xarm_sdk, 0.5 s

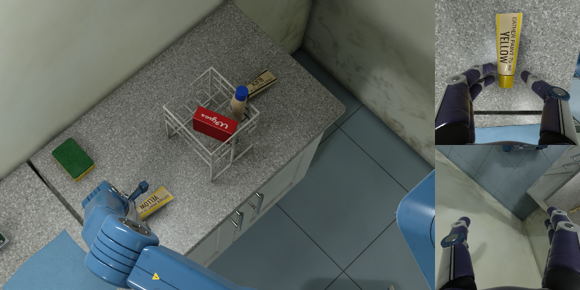R 660 -225 388, 0 0 -100, 0 100 0, 126, tips 0 -75 146, 12 74 147, -12 74 147. L 426 555 33, 15 -18 -97, -73 -68 1, 44, tips 0 31 145, 12 -30 147, -12 -30 147. Camera 8 374 1612, 36 -1 -93, 3 -100 2
right.set_servo_cartesian([660.1, -224.8, 387.8, 180.0, 0.0, 180.0])
right.set_gripper_position(850)
right.move_thumb(0.0, -74.9, 145.6)
right.move_index(11.5, 73.6, 146.7)
right.move_middle(-11.5, 73.6, 146.7)
left.set_servo_cartesian([425.8, 555.3, 33.3, 179.4, -13.4, -46.8])
left.set_gripper_position(295)
left.move_thumb(0.0, 31.1, 145.3)
left.move_index(11.5, -29.6, 146.7)
left.move_middle(-11.5, -29.7, 146.7)

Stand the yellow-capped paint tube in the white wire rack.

right.set_servo_cartesian([659.7, -224.8, 387.0, 180.0, -0.1, 180.0])
left.set_servo_cartesian([426.5, 555.1, 21.2, 179.7, -15.4, -46.4])
left.set_gripper_position(186)
left.move_thumb(0.0, 23.1, 145.2)
left.move_index(11.5, -20.3, 146.7)
left.move_middle(-11.5, -20.4, 146.7)
